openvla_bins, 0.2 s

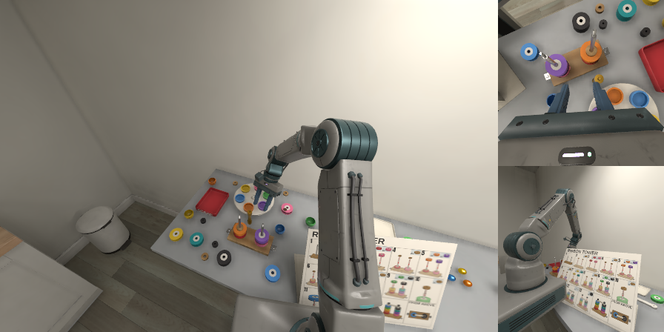R 50 165 780, -29 91 31, -76 -41 50, 42. Base. Camera 780, 0 -76 -65

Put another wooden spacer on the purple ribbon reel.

156 123 135 128 149 146 98 128 128 128
